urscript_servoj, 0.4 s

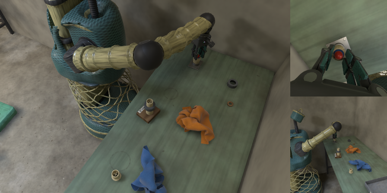R joints 121 8 73 99 119 75 -57, 616 201 85, 0 1 -100, -65 -76 -1, 35. Torso joints 414. Base. Camera 810 -811 1003, -29 51 -81, 88 48 -1
servoj([2.1103, 0.1433, 1.2805, 1.7257, 2.0849, 1.3093, -0.9988])
rq_move(175)
set_torso([0.414])
set_base([0.000, 0.000, 0.0000])

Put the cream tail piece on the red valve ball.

servoj([2.1501, 0.2226, 1.3037, 1.7681, 2.1118, 1.3553, -1.0244])
rq_move(136)
